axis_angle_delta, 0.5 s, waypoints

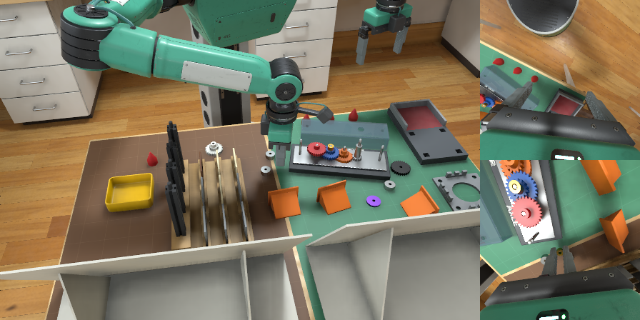R 570 -141 38, 0 0 -100, 82 -57 0, 13. L 451 217 153, 0 0 -100, 0 100 0, 110. Camera 1158 -494 673, -67 29 -68, 43 90 -5

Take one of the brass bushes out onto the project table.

right position: -0.1 -0.2 -2.6; rotation: -0.43 0.25 0.87 0.3; gripper: 0.0
left position: 0.0 0.0 0.0; rotation: 0.32 -0.89 -0.31 0.1
